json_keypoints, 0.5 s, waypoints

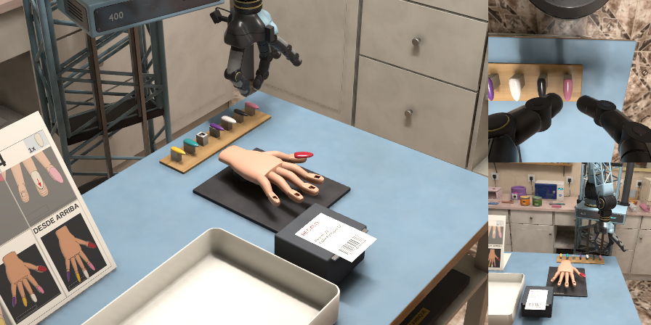R 439 133 907, 0 3 -100, -27 96 3, 16, tips 0 -20 175, 30 124 157, 0 19 178, -30 124 157. Camera 1779 -735 1751, -71 45 -55, 54 84 -2
{"arm": {"points": [439.1, 129.4, 1027.2, 443.9, 115.6, 906.8, 434.2, 149.9, 907.8], "thumb": [0.0, -20.3, 175.4], "index": [30.3, 124.3, 157.0], "middle": [0.0, 18.6, 177.8], "ring": [-30.3, 124.2, 157.2]}}

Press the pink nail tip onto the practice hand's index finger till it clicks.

{"arm": {"points": [437.5, 129.1, 1017.0, 441.6, 115.6, 896.5, 431.1, 149.8, 897.6], "thumb": [0.0, -20.2, 175.3], "index": [30.3, 123.8, 157.7], "middle": [0.0, 18.2, 177.8], "ring": [-30.3, 123.5, 157.9]}}
